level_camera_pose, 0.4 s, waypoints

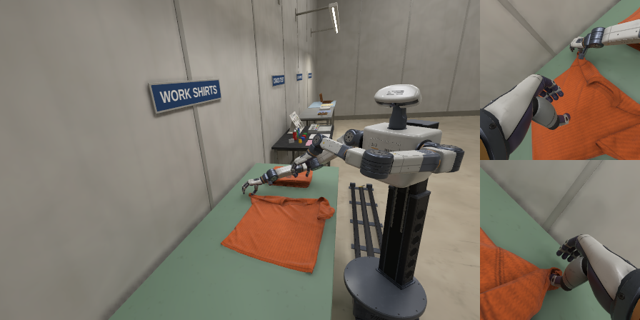R -26 763 1422, -50 87 -1, -87 -50 -1, 44, tips 15 17 124, 21 77 126, 4 77 125, -13 77 122, -27 79 109. L 293 522 1136, 0 100 0, 91 0 -41, 40, tips 15 -19 124, 21 -74 125, 4 -74 125, -13 -75 122, -27 -77 109. Base. Camera 795, -4 33 94, 99 11 0
R493691606450587499413450499044t500500500i500500500m500500500r500500500l500500500 L573631534500600500591500459040t500500500i500500500m500500500r500500500l500500500 B500500500

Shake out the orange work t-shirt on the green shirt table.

R494689605449586499414449498048t500497500i500499500r500501500l500501500 L572630532500600500591500459040t500499500i499499500
